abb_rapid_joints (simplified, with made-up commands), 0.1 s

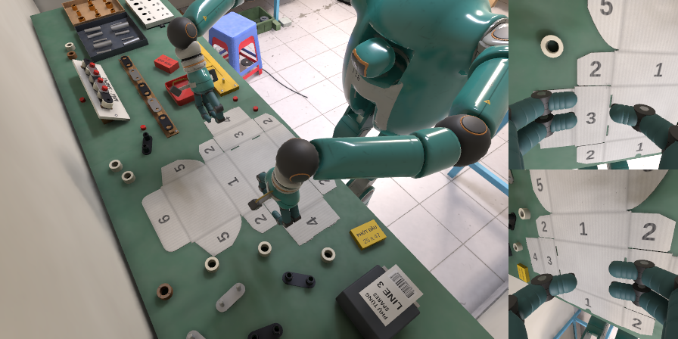R joints 93 48 -76 58 -58 74 -66, 607 -124 146, 0 51 -86, 1 -86 -51, 30, tips 0 -24 130, 12 23 131, -12 23 131. L joints 92 42 -68 53 -82 86 -61, 619 163 119, 1 -21 -98, -1 -98 21, 30, tips 0 24 130, 12 -23 131, -12 -23 131. Torso joints 477. Base. Camera 842 424 751, -32 -48 -82, -83 56 -1
T_ROB_R: MoveAbsJ [93.4,47.9,-75.7,57.5,-57.9,74.3,-65.9], v10, fine, tool0;
T_ROB_R: g_MoveTo 30.0;
T_ROB_R: Set_thumb [0.0,-24.4,129.6];
T_ROB_R: Set_index [11.5,22.7,130.8];
T_ROB_R: Set_middle [-11.5,22.7,130.8];
T_ROB_L: MoveAbsJ [91.7,41.8,-67.9,52.9,-82.2,85.7,-60.6], v10, fine, tool0;
T_ROB_L: g_MoveTo 30.4;
T_ROB_L: Set_thumb [0.0,24.4,129.5];
T_ROB_L: Set_index [11.5,-23.1,130.5];
T_ROB_L: Set_middle [-11.5,-23.1,130.5];
Set_torso [476.7];
Set_base [0.0,0.0,0.0];

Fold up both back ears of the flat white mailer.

T_ROB_R: MoveAbsJ [93.5,46.6,-74.9,56.0,-65.0,77.6,-64.4], v150, fine, tool0;
T_ROB_R: g_MoveTo 30.2;
T_ROB_R: Set_thumb [0.0,-24.6,129.4];
T_ROB_R: Set_index [11.5,22.6,130.9];
T_ROB_R: Set_middle [-11.5,22.6,130.9];
T_ROB_L: MoveAbsJ [91.6,41.7,-67.9,52.7,-82.2,85.7,-60.7], v20, fine, tool0;
T_ROB_L: g_MoveTo 30.3;
T_ROB_L: Set_thumb [0.0,24.2,129.4];
T_ROB_L: Set_index [11.5,-23.2,130.4];
T_ROB_L: Set_middle [-11.5,-23.2,130.4];
Set_base [0.0,0.2,0.0];
